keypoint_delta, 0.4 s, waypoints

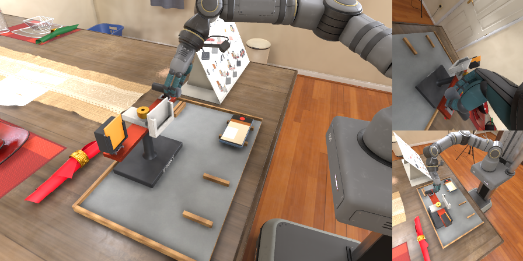R -51 330 560, -25 96 10, -42 -2 -91, 20, tips 13 21 104, 17 54 105, 3 54 105. Base. Camera 515, 1 64 77, 100 -2 0

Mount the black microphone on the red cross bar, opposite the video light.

R486504507496501486507502511t502524492i500483494m501492497 B500500500
